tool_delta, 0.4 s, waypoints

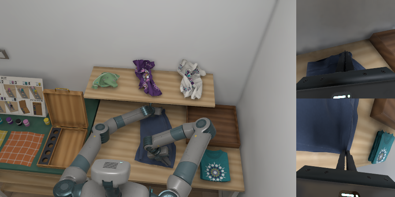R 109 1602 804, 46 88 -5, 88 -47 -6, 6. L 73 1598 1245, 43 67 61, 90 -25 -36, 3. Base. Camera 1637, -1 76 64, 100 1 0

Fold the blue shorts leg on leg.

R498498504508500500508 L497500504500500500511 B500500500
